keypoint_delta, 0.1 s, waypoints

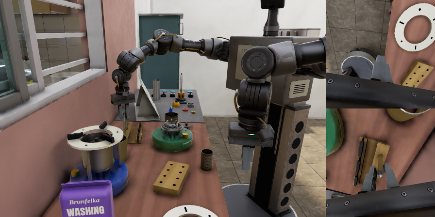R -198 408 1105, 0 100 0, -86 0 -51, 20. L 235 361 578, 0 100 0, -98 0 19, 0. Base. Camera 542, 0 31 95, 100 0 0

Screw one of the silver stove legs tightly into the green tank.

R501505500490500495509500506 L501501499499499502499499501 B500500501
